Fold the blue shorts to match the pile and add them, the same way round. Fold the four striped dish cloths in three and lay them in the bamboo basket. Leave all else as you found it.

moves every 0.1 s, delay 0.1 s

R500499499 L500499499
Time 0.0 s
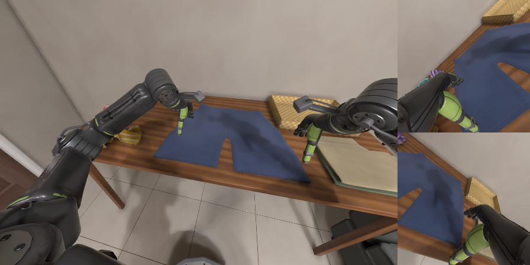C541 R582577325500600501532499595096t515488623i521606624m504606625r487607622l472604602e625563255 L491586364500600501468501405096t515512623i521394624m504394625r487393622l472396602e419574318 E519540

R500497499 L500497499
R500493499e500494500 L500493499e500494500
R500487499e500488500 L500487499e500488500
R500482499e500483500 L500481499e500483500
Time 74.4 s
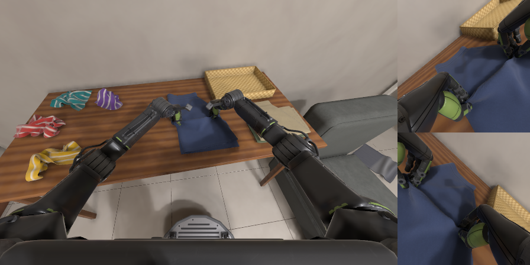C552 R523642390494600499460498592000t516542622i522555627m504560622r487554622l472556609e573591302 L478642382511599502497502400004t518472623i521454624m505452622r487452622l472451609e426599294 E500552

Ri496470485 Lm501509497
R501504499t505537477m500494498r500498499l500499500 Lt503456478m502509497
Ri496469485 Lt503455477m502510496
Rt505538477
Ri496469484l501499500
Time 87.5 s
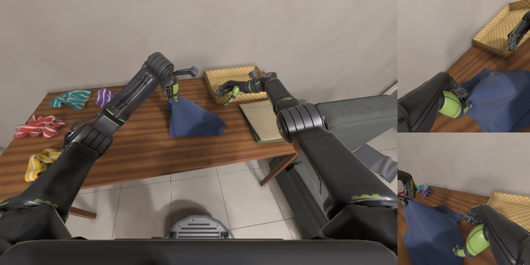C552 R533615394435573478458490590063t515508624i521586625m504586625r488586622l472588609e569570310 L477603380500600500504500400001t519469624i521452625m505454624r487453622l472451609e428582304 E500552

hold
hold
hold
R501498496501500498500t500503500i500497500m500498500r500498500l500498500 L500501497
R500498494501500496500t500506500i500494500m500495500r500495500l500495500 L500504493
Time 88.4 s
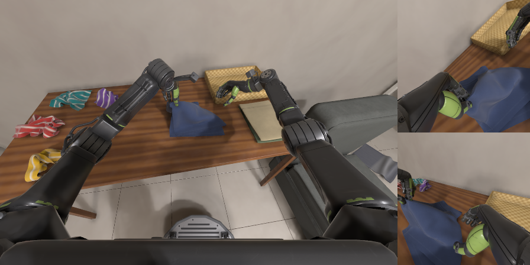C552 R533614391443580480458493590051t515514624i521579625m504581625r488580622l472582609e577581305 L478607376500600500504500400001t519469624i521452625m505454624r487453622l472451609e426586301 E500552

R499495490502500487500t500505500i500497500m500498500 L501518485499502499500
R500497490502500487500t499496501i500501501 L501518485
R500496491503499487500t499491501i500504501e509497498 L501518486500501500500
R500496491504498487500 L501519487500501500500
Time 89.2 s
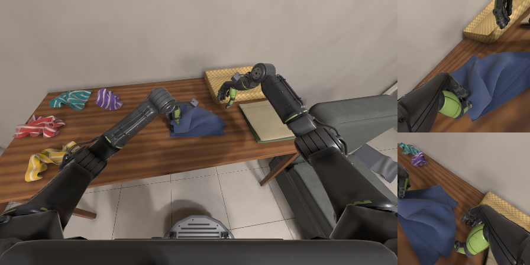C552 R534613385478597489455499589047t515516624i521577626m504578625r488579622l472580609e586584301 L478624365500600500500500400001t519469624i521452625m505454624r487453622l472451609e421596293 E500552

R501496493506497489500 L500520490500501500500
R501495493506497490500 L500519491500501500500
R501496495504497492500 L500515493
R500497496502498494500 L500509496
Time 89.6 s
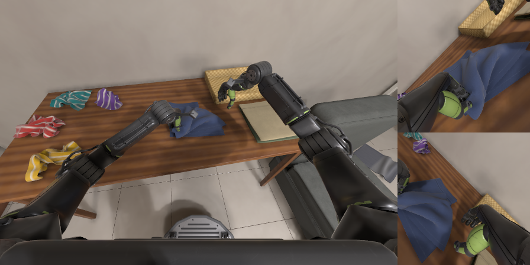C552 R536611383495600498451499587047t515516624i521577626m504578625r488579622l472580609e589583300 L479633361500600500498500400001t519469624i521452625m505454624r487453622l472451609e419600289 E500552

L500504498
R499499499501500499500
R500499499
hold
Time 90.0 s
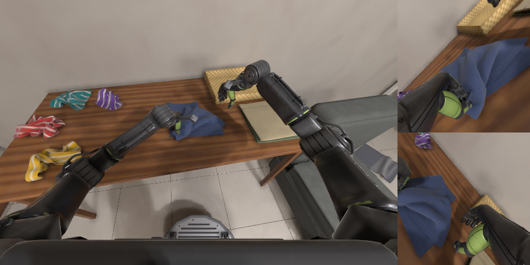C552 R536611382500600500450500586047t515516624i521577626m504578625r488579622l472580609e589583300 L479636360500600500498500400001t519469624i521452625m505454624r487453622l472451609e419601288 E500552

Lt502457478m501510494
Lt500468486i498513493m500501497r499493501l498493502
Lt497493498i500490501m500487501r499483501l498482502
Lt496513501i500475501m500471501r499474501l501472500
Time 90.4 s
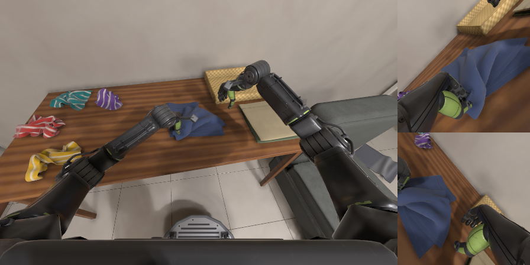C552 R536611382500600500450500586047t515516624i521577626m504578625r488579622l472580609e589583300 L478636360500600500498500400002t519469624i522451625m504453624r487451622l471449609e419601288 E500552

Lt496519501i499476500m500474501r500477499l502478499
Lt497521501i499477498m500483500r501487498
Lt499508500i499484497r501494499l501495499
Lt500501500
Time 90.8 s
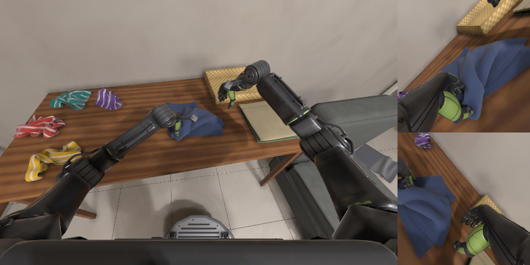C552 R536611382500600500450500586047t515516624i521577626m504578625r488579622l472580609e589583300 L479636360500600500498500400045t515484625i521424625m504424625r487424622l472422610e419601288 E500552

Lt500498500i500501501
Lt500498500i501506502
hold
Lt500495500i500501501m500501500r500504500l500504500
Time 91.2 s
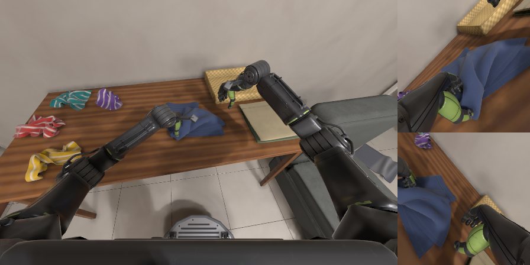C552 R536611382500600500450500586047t515516624i521577626m504578625r488579622l472580609e589583300 L479636360500600500498500400049t515485625i521419625m504422625r487422622l472420609e419601288 E500552

Lt501490499i500502500m500503500
Lt501489498i500503499m500504499r500504500l500504500
Lt500494499m500503500r500503500l500503500
Li500502500m500503500r500504500l500504500
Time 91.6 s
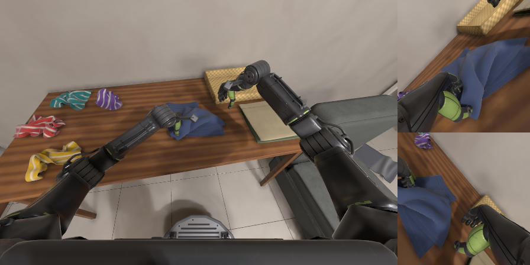C552 R536611382500600500450500586047t515516624i521577626m504578625r488579622l472580609e589583300 L479636360500600500498500400037t516476624i521423625m504425625r487425622l472424609e419601288 E500552

Lt500501500
Lr500503500l500502500
Lt500501501l500502500
Lt500501501
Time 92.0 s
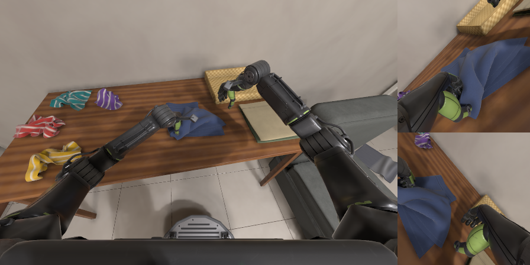C552 R536611382500600500450500586047t515516624i521577626m504578625r488579622l472580609e589583300 L479636360500600500498500400034t515476624i521425625m504428625r487430622l472428609e419601288 E500552

hold
Lm500501500r500501500l500501500
hold
L500498499
L499492499500501500500
L499484498
L496473498501502500500
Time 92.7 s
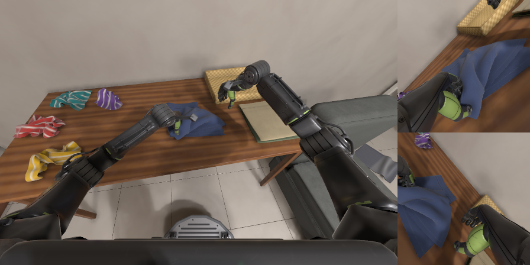C552 R536611382500600500450500586047t515516624i521577626m504578625r488579622l472580609e589583300 L478634360500600500497500400034t515476624i521425625m504429625r487432622l472429609e419601288 E500552

L493464498501504500500
L487463497500507500500t500507500i500499500m500494500r500491500l500491500
L482466497499510500500t500508500i500498500m500493500r500490500l500490500
L474468497500511500500i500498500
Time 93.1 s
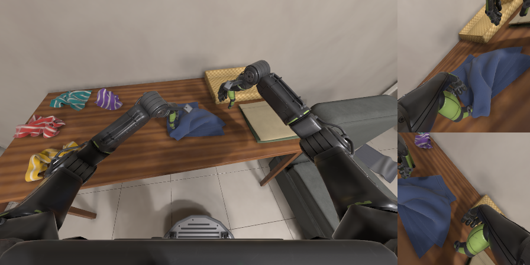C552 R536611382500600500450500586047t515516624i521577626m504578625r488579622l472580609e589583300 L474620359500600500489500401040t515480624i521424625m504426625r487426622l472424609e415596290 E500552

L468471496500512500500
L461475495500511500500e466480487
L459479495500510500500
L467486495500508500500
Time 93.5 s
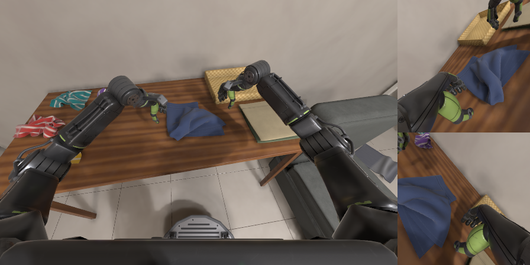C552 R536611382500600500450500586047t515516624i521577626m504578625r488579622l472580609e589583300 L460609358500600501473500404046t515484624i521423625m504422625r487422622l472420609e402588286 E500552

L478492497500505499500
L490496498
L497498499500501500500
hold
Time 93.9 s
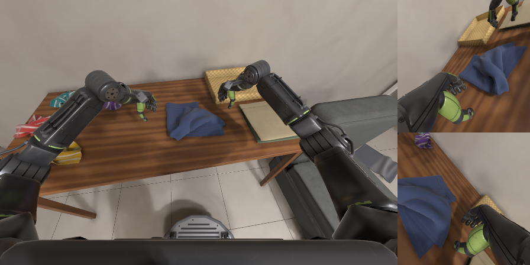C552 R536611382500600500450500586047t515516624i521577626m504578625r488579622l472580609e589583300 L452606357501600501466501406047t515484624i521423625m504422625r487422622l472420609e395584281 E500552

hold
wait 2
B503499502
B513497509
B527495519
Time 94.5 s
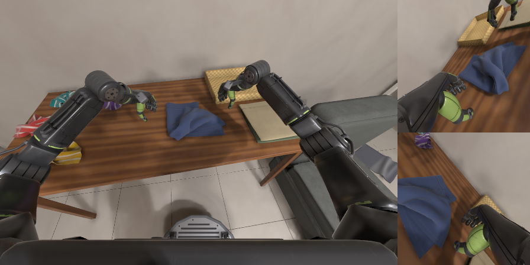C552 R536611382500600500450500586047t515516624i521577626m504578625r488579622l472580609e589583301 L452606357500600501466501406047t515484624i521423625m504422625r487422622l472420609e395584282 E500552

B538493527
B543492530
B541493529
B534494524
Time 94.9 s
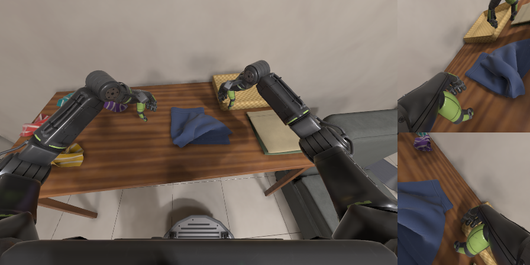C552 R536611383500600500450500586047t515516624i521577626m504578625r488579622l472580609e589583301 L452606358500600501466501406047t515484624i521423625m504422625r487422622l472420609e395584282 E500552

B522496515
hold
hold
hold
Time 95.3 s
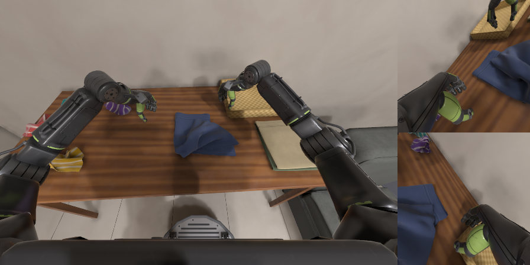C552 R536611381500600500450500586047t515516624i521577626m504578625r488579622l472580609e590582298 L452606356500600500466500406047t515484624i521423625m504422625r487422622l472420609e394584279 E500552

hold
hold
hold
hold
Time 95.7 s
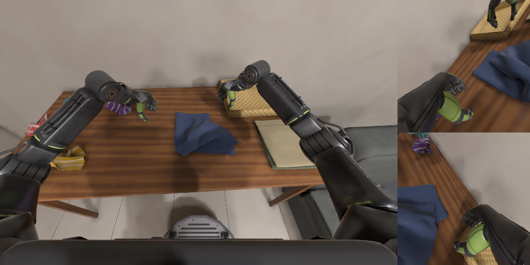C552 R536611382500600500450500586047t515516624i521577626m504578625r488579622l472580609e589583301 L452606357500600501466501406047t515484624i521423625m504422625r487422622l472420609e395584282 E500552

hold
hold
hold
R497499501 L505499505
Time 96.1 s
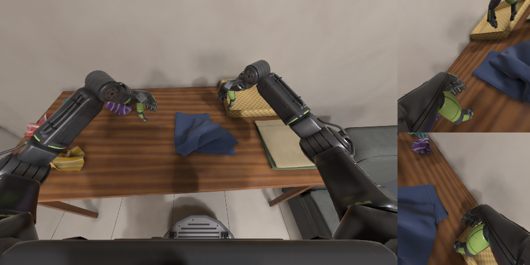C552 R536611382500600500450500586047t515516624i521577626m504578625r488579622l472580609e589583300 L452606357500600501466501406047t515484624i521423625m504422625r487422622l472420609e395584281 E500552

R492500503 L510500513
R485501506 L517502522500501500500
R480502509 L523503530500502499500
R478503509501499501500 L526506533
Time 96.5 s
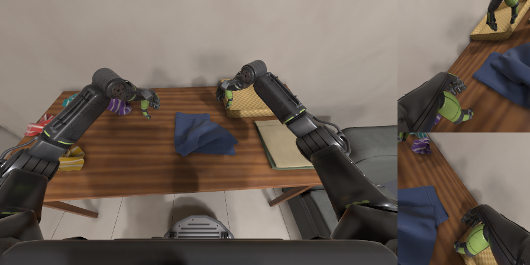C552 R532611384500600500450500586047t515516624i521577626m504578625r488579622l472580609e586582302 L455606363500600500465500406047t515484624i521423625m504422625r487422622l472420609e400585286 E500552

R479505509 L525508533501501500500
R480507508 L524510530501501499500
R481508507 L521512527501502499500
R484511506 L519515524
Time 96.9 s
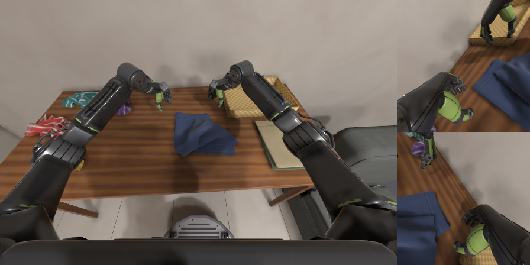C552 R523614388499600500449499586047t515516624i521577626m504578625r488579622l472580609e577581305 L466610377502600500463500407047t515484624i521423625m504422625r487422622l472420609e413585296 E500552

R486512505500499501500 L517516522501501499500
R488514504 L514518519501501499500
R489514503 L512519515501502499500
R492516502 L509519512
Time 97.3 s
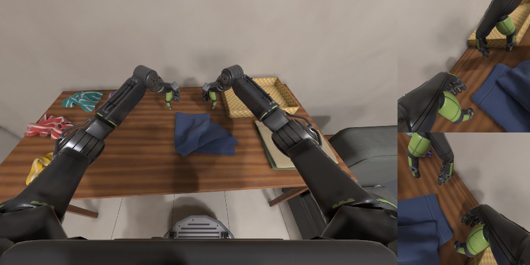C552 R516620391498600500448499585047t515516624i521577626m504578625r488579622l472580609e570582306 L473618387503600500461501408047t515484624i521423625m504422625r487422622l472420609e424585301 E500552

R495516501501500501500 L507519508501501500500
R497518500 L504521504501501500500
R498519500 L502523501
R500524499 L500526500
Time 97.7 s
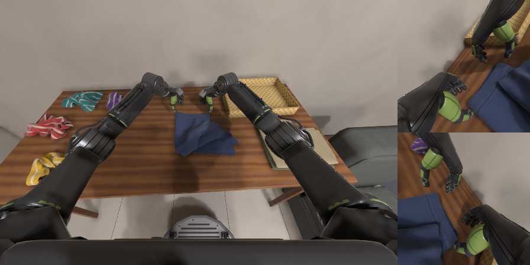C552 R514627392498600501448498585047t515516624i521577626m504578625r488579622l472580609e566584306 L477627391503600500459501409047t515484624i521423625m504422625r487422622l472420609e430586302 E500552

R500527499 L501527499
R500522498 L501521499
R501514498 L500514498
R501505499 L500505498
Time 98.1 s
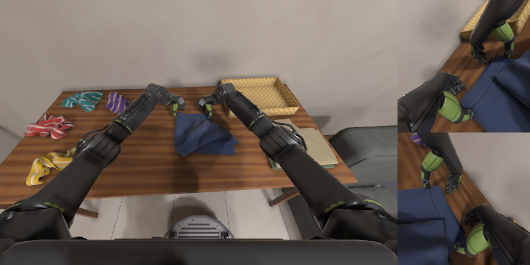C552 R513638392498600500448498585047t515516624i521577626m504578625r488579622l472580609e563587304 L477638391503600500459501409047t515484624i521423625m504422625r487422622l472420609e432590301 E500552

hold
R500498498 L500499499
L500499499
hold
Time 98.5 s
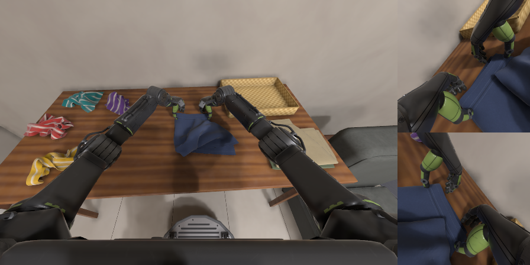C552 R513640392498600501448498585047t515516624i521577626m504578625r488579622l472580609e563588304 L477640391503600500459502409047t515484624i521423625m504422625r487422622l472420609e432591301 E500552

hold
hold
hold
L501498499
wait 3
R500500499 L500500499
R500501499 L500501499500500499500
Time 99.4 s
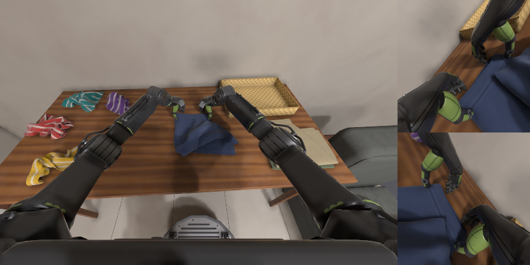C552 R513640392498600501448498585047t515516624i521577626m504578625r488579622l472580609e563588304 L477640392503600500459502409047t515484624i521423625m504422625r487422622l472420609e433591301 E500552

R500502498 L500503498
R500503498500499500500 L500504498
R500504498 L500505498
R500504499 L500504498500501500500
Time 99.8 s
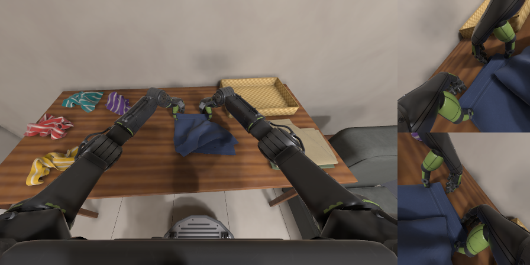C552 R513642392498600501447498585047t515516624i521577626m504578625r488579622l472580609e562588304 L477642392504600500459502409047t515484624i521423625m504422625r487422622l472420609e433591300 E500552

R500505498 L500504498
R501498498 L500498499500500500500
R501498499
Rt502501501 L500499500
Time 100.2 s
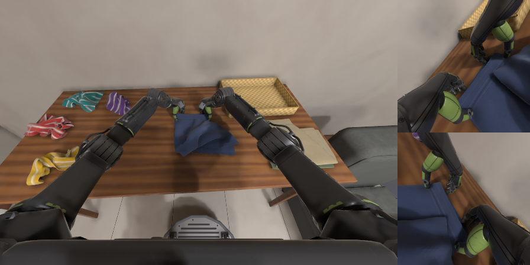C552 R513641392498600500447499585047t514516624i521577626m504578625r488579622l472580609e561588304 L477642392504600500458502409046t515484624i521423625m504422625r487422622l472420609e433591301 E500552

Lt500501500
R501499498
hold
hold
R500501499 L500501499
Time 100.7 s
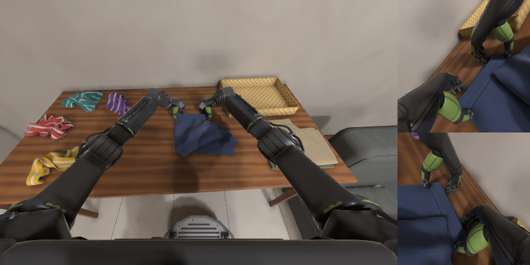C552 R513642392498600501447498585047t515516625i521577626m504578625r488579622l472580609e562588304 L477642392504600500458502409047t515484624i521423625m504422625r487422622l472420609e433591301 E500552

hold
R500501498 L501501499
hold
R501502499t501501499 L500501499t500500501
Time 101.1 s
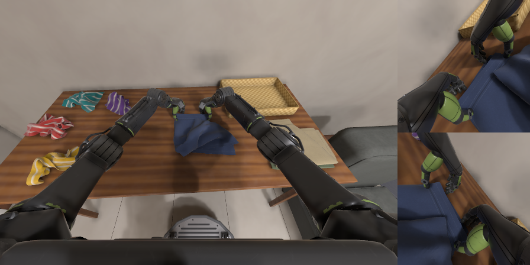C552 R513642393498600501447498585047t515516625i521577626m504578625r488579622l472580609e561588304 L477642392504600500458502409047t515484624i521423625m504422625r487422622l472420609e433591301 E500552

L500502498
hold
hold
L500502499t501500500
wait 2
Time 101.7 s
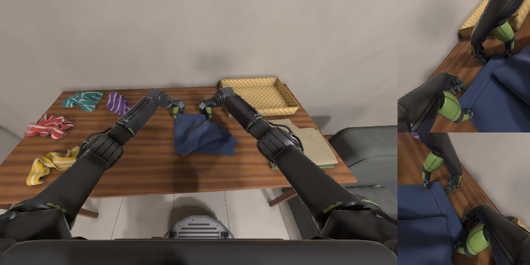C552 R513642393498600500447498585047t515516624i521577626m504578625r488579622l472580609e561588305 L477642392504600500458502409047t514484625i521423625m504422625r487422622l472420609e434591301 E500552

R500502499499500500500t501501501 L500502499500500500500
R500503499498500499500 L500503499498500501500
R500503499497501498500 L500503499496500502500
R500503499497501498500 L500503499496500502500
R500503499 L501503499497500502500
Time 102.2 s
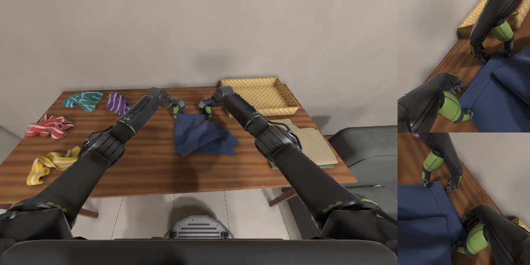C552 R513642393499600498448502585047t515516625i521577626m504578625r488579622l472580609e559586306 L477643392503600497458498409046t515484625i521423625m504422625r487422622l472420609e436590302 E500552

R500503498499500499500 Lt501500499
Ri500501500
hold
Lt502501500
